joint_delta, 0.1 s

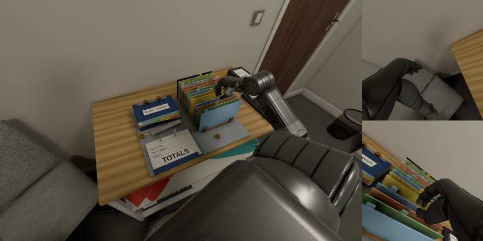R joints -21 44 41 117 48 -66 8, 363 -531 201, 23 -6 -97, 94 -24 24, 7, tips 15 35 124, 24 58 125, 6 58 126, -10 41 66, -22 39 60. L joints 86 34 -50 97 58 -106 47, 524 172 441, 0 0 -100, -100 0 0, 96, tips 15 12 123, 21 -106 124, 4 -106 125, -13 -107 122, -28 -104 102. Torso joints 375. Base. Head -38 50. Camera 53 -49 662, 50 -40 -77, -62 -79 0

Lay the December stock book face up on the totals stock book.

R500496495498496505498501t500500500i500500500m500500500r500500500l500500500 B500500500
